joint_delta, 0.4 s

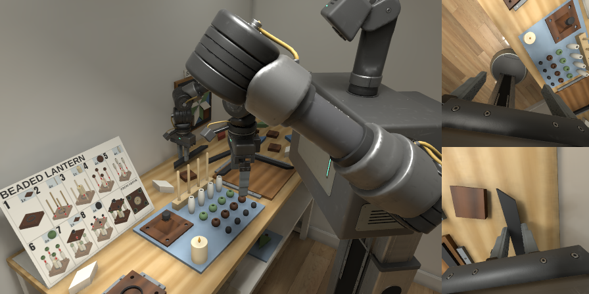R joints 88 66 -122 72 -57 9 -131, 451 -630 46, 0 0 -100, 76 -65 0, 24. L joints 124 -3 -92 124 -67 26 -138, 317 -19 333, 0 0 -100, 0 -100 0, 110. Torso joints 786. Base. Camera 457 646 779, -12 -87 -47, -99 12 3

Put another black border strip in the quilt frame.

R509640557763443371875476 L500501500500500500499500 B500500500
